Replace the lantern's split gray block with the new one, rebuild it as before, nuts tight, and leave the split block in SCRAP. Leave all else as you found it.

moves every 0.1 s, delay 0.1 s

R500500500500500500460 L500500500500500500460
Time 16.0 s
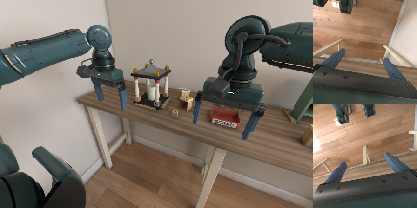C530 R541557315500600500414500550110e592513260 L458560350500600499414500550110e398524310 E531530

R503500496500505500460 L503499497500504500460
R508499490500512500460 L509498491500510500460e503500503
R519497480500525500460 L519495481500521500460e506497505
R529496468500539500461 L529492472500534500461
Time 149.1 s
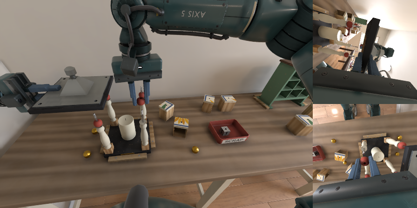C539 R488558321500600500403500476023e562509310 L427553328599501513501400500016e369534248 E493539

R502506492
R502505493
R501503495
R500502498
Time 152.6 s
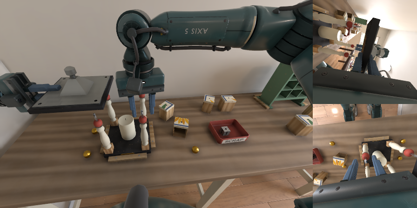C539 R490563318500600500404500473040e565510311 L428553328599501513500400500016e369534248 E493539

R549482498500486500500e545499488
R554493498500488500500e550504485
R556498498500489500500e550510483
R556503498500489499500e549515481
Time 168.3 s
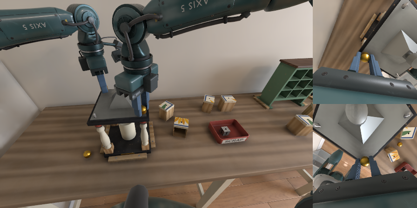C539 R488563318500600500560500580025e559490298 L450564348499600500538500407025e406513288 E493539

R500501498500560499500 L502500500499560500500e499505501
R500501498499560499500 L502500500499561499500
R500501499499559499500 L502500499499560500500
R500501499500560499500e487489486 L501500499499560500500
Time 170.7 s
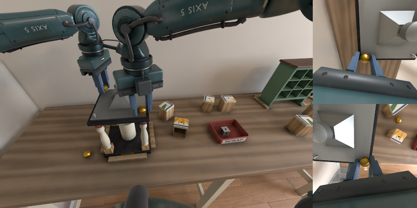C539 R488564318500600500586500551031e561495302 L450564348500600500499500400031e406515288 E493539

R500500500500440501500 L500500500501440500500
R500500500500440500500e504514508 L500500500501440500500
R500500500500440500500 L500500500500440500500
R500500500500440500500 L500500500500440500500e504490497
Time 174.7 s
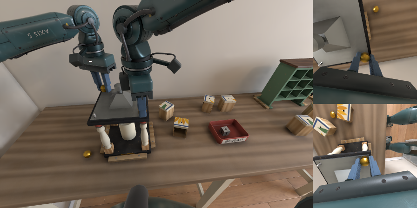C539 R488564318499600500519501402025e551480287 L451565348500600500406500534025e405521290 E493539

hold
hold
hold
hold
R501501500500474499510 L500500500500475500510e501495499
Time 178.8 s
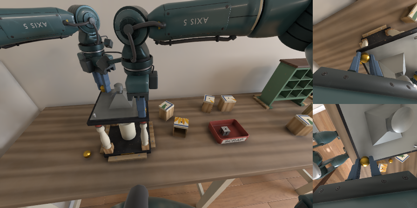C539 R489564318500600500506500600025e563504308 L451564348500600500582500443025e407512287 E493539

R499500500500561500500 L500500500500561500500
R499500501500560500500 L500500500499561500500
R500500501500560499500 L500500500499561500500
R500500501500560499500e492481487 L500500500499560500500e499505501
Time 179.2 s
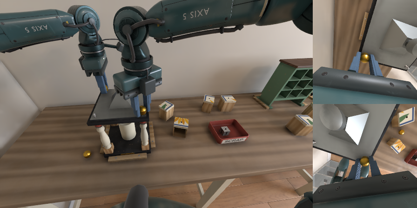C539 R488564318500600500582500557025e562497304 L451565348500600500507500400025e406515288 E493539

R500500501500561499500 L500500500499560500500
R500500501500561499500 L500500500499560500500
R500500501500561499500 L500500501499561500500
R500500500500560499500e487482482 L500500501499561500500
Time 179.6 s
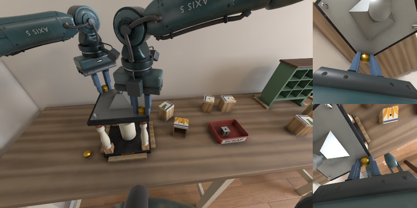C539 R488564318499600500598500482025e559490298 L451565348500600500435500424025e405518289 E493539

R500501500500560499500 L500500501500560500500e500503501
R500501500500561498500 L500500501500561500500
R501500500500556498500 L500500501500557500500
R501500500500535499500 L500500501500535500500
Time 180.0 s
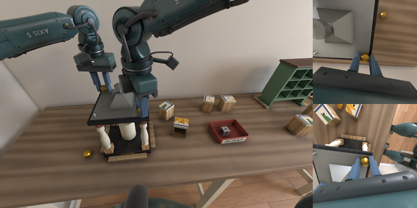C539 R488564318500600500538500407025e553482290 L450565348500600500401500515025e405520290 E493539

L501500501500513500500
R501500500500502500500
hold
hold
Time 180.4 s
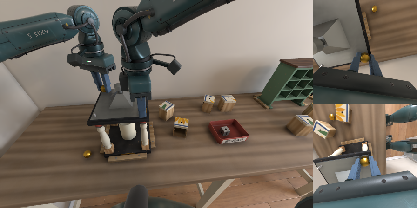C539 R488564318500600501517501402025e551480287 L451565348500600500407500536025e405521290 E493539

R501500500500474500510 L500500501500475500510
R501500500500449500506 L500500500500450500506
R500500500499440500500 L500500500500439500500e501492498
R500500500500440500500 L500500500500439500500
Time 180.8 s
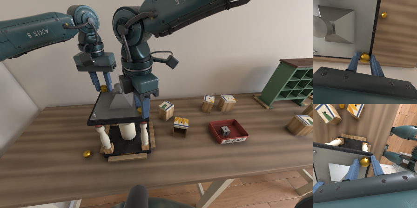C539 R489564318500600500560500420031e553483291 L450565348500600500401500490031e405520290 E493539

R500500500500440501500 L500500500501440500500
R500500500500439501500e510516515 L500500500501440500500
R500500501500440500500 L500500500500439500500
R500500500500440500500 L500500500500439500500
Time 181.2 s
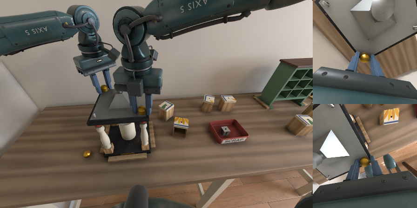C539 R488564318500600500600500497031e559490298 L450565348500600500446500416031e405517289 E493539

R500500500500440500500 L500501500500440500500e502492498
R500500500500439501500 L500500500501440500500
R500500500500439501500 L500499500501439500500
R500500500500440500500e504515509 L500500500500439500500
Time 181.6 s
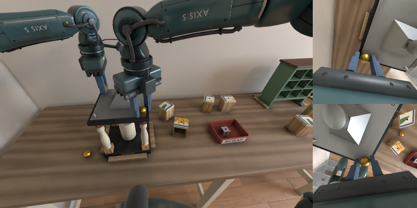C539 R489564318500600500564500576031e562498304 L450565348499600500532500405031e406514288 E493539

R500500500500440500500 L500500500500440500500
R500500500500440500500 L500500500501440500500e503490497
R500501501500440500500 L500500500501439500500
R500500500500440500500e501513506 L500500500501439500500
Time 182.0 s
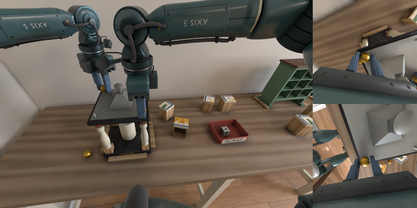C539 R489564318500600500492500600031e563505308 L450565348500600500590500456031e407511287 E493539

R500500500500439500500 L500500500501440500500
R500500500500439500500 L500500500500440500500
R500500500499440500500e500512506 L500500500500440500500e505489497
R500500500499440500500 L500500500501439500500
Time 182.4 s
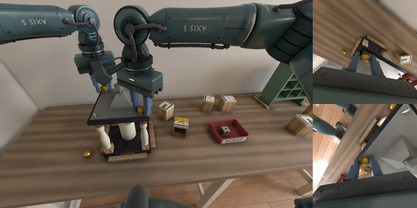C539 R488564318500600501417500556031e564511311 L450564348500600500591500542031e408508286 E493539

R500500500500440500500 L500500499501439500500
R500501500500440500500 L500500500500440500500
R500500500500439500500e499509503 L500500500500440500500
R500500500500447500489 L500500500501448500489
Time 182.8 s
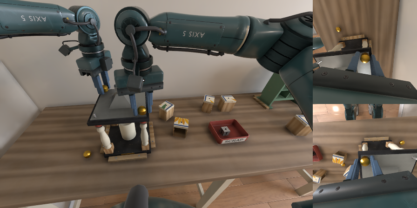C539 R488564318500600500408500460031e563517313 L450565348500600500513500599031e410504285 E493539

R500500500500489500500 L500500500500489500500
R500501500500535500500 L500500500500534500500e497504501
R500501500500557500500 L500500500500556500500
R500501500500560500494 L500500500499561500500
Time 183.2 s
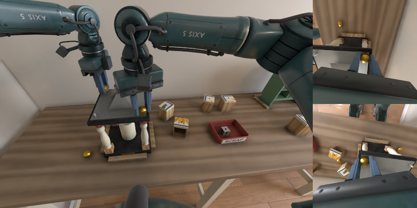C539 R488564318500600500407500463025e563517313 L450565348499600500515500599025e411502285 E493539

R500501500500560500500e500486495 L500500500499561500494
R500501500500561500500 L500500500499561500500
R500501500500561500500 L500500500499561500500
R499501500500560499500e498486494 L500500500499560500500
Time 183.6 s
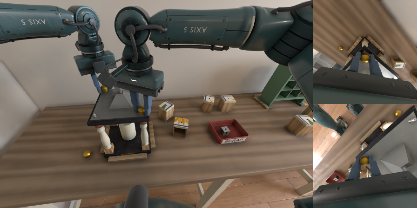C539 R489564318500600500413500550025e564512312 L450565348500600500587500549025e408507286 E493539

R499501500500560499500 L500500500499560500500
R499501500500561500500 L500500499499561500500e498506502
R499501500500561500500 L500500499499561500500
R499501500500560500500e497484491 L500500500499561500500
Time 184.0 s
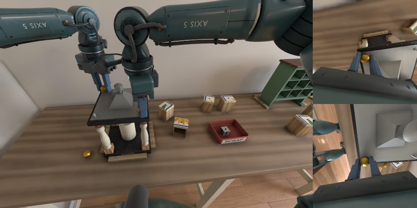C539 R489564318500600500485500599025e563506309 L450565348500600500593500462025e407511287 E493539

R499501500500560500500 L500500500499560500500
R499501500500561500500 L499500500500560500500
R499501500500561499500 L499500500500561500500e498504501
R499501501500561499500 L499500500499561500500
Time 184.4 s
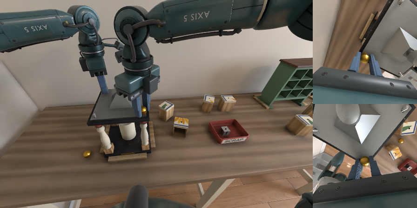C539 R489564318500600500568500574025e562499305 L451565348500600500529500404025e406514288 E493539

R499501501500560499500e493481487 L499500500499560500500
R499501501501560499500 L499500500499560500500
R499501501501561499500 L499500500499561500500
R500501500500560499500 L500500501499561501500
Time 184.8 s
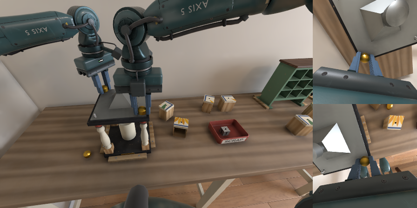C539 R488564318500600500600500493025e559492300 L450565348500600500443500418025e405517289 E493539

R500501500500560499500 L500500501500561501500
R500501500500560499500e486482481 L500500501500560500500e500503501
R500501500500561499500 L500500501500560500500
R500501500500557499500 L500500501500556500500
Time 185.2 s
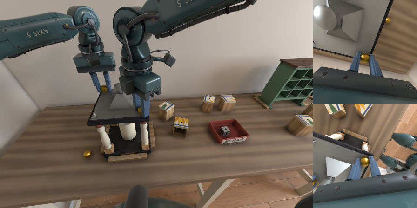C539 R488564318499600500557501418025e555485293 L450565348500600500400500493025e405520289 E493539

R500501500500535499500 L500500501500536500500
R500501500499513499500 L500500501500514500500
hold
hold
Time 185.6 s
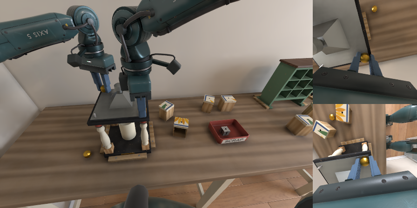C539 R488564318500600500517500401025e551480288 L450565348500600500407500536025e404521290 E493539

hold
R501501500500475500510 L500500501500475500510
R501501500500450500506 L500500500500450500506
R500501500499440500500 L501500500500440500500e501492498
R500499501499439500500 L501500500500439500500
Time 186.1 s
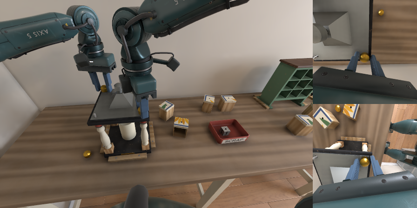C539 R489564318500600500550500414035e554483291 L450565348500600500400500501032e404520289 E493539

R500499501500439501500 L500500500500439500500
R500500501500440501500 L500501500500439500500
R500500500500440500500e508516513 L500500500501440500500
R500500500500440500500 L500500500501440500500
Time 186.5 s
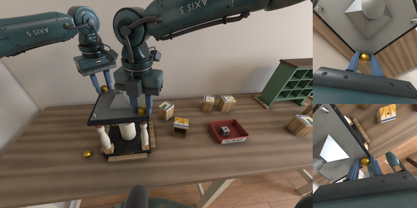C539 R489564318500600500599500486031e559491299 L450565348500600500437500422031e405518289 E493539

R500500500500440501500 L500500499501440500500e501491497
R500500500500439501500 L500500500500439500500
R500500500500439500500e504515509 L500499500500439500500
R500500500500440500500 L500500500501439500500
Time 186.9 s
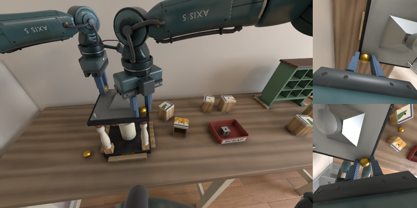C539 R488564318500600500573500569031e562499305 L450565347499600500521500402031e406515288 E493539

R500500500500440500500 L500500500501439500500e502491497
R500500500500440500500 L500500500501440500500
R500501500500440500500 L500500500501440500500
R500501500500440500500e501514507 L500500500500440499500
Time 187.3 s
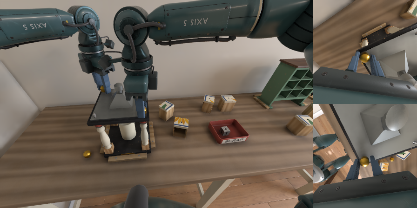C539 R489564318500600500492500600031e563505308 L450565348499600500590501456031e407511287 E493539

R500500500499439500500 L500500500500439499500
R500500500499440500500 L500500500501440500500e505489497
R500500500500440500500e500511505 L500500500500440501500
R500500500500439500500 L500499500500439500500
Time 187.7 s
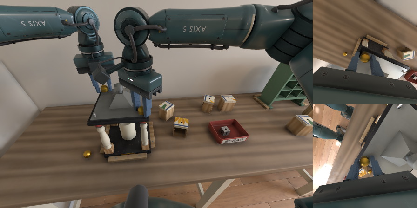C539 R489564318500600500417500556031e564512311 L450565348500600500591500542031e408508286 E493539

R500500500500439500500 L500500500501439500500
R500501500500440500500 L500501500501440500500
R500500500500440500500e500510503 L500500500500440500500
R500500500500448500484 L500500500500448500484
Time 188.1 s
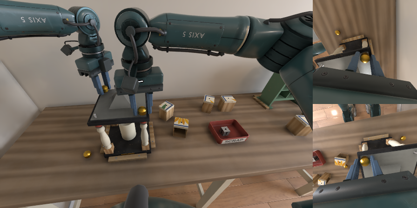C539 R489565318500600500404500470031e563517313 L450565348500600500524500597031e410504285 E493539

R500500500500489500500 L500500500500489500500
R500500500500534500500 L500500500500534500500
R500500500500556500500e501488496 L500500500500556500500
R500500500500560500500 L500500500499560500500
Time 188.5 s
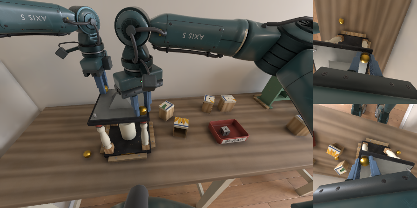C539 R489564318500600500412500453025e563518314 L450565348500600500505500600025e410503285 E493539

R500500500500560500500 L500500500499560500500e496508502
R500500500500561500500e500487495 L500500500499561500500
R499500500500561500500 L500500499499561500500
R499500500500560500500e499485494 L500500499499561500500
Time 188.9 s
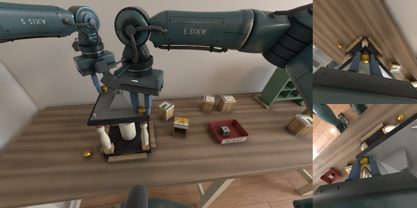C539 R489564318500600500408500540024e564513312 L450565348500600500581500559025e408507286 E493539

R499500500500560500500 L500500499499561500500
R499500500500561500500 L500500499499560500500
R499500500500561500500e497485492 L500500499499560501500
R499500500500560500500 L500500499499561501500
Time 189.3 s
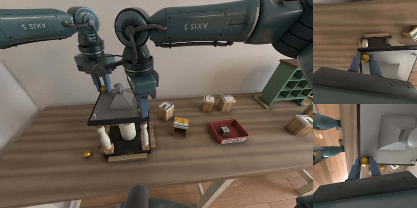C539 R489565318500600500474500596024e564507309 L450565348500600501596500473025e406512287 E493539

R499500500500560500500 L500500499499560501500e500505502
R499500501500561500500 L499500499499560501500
R499500501500561500500e494483490 L499500500499561500500
R499500501500560499500 L499500500499561500500
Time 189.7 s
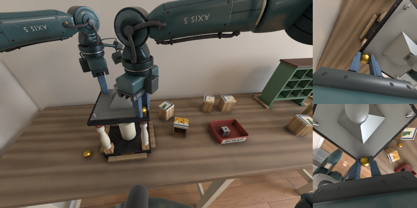C539 R489564318500600500559500581024e563500305 L450565348500600500539500408025e405514288 E493539

R499500501500560499500 L500500500500560500500
R499500501500561500500e492482487 L500500500499560500500
R499501501500561500500 L500500500499561500500
R500501501500560499500 L500500500500561500500e500503501
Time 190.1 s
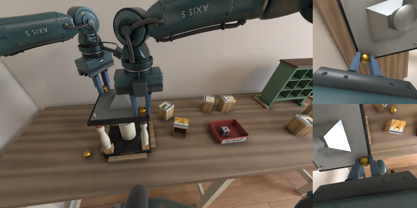C539 R489564318500600500600500505024e560493301 L450565348500600500453500412025e405518289 E493539

R500501500500560499500 L500500500500561500500
R500501500500561499500 L500500500500562501500
R500501500500562499500e485481480 L500500500499562501500
R500500500500558499500 L500500500499557500500
